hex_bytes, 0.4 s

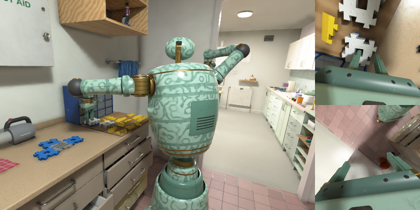R 409 117 1391, 0 100 0, -86 0 -51, 110. L -461 389 1106, 0 100 0, -31 0 -95, 37. Base. Camera 445, 1 24 97, 100 -4 0

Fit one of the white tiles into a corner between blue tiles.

8008008008008008000007FC801872800800800A94800800800
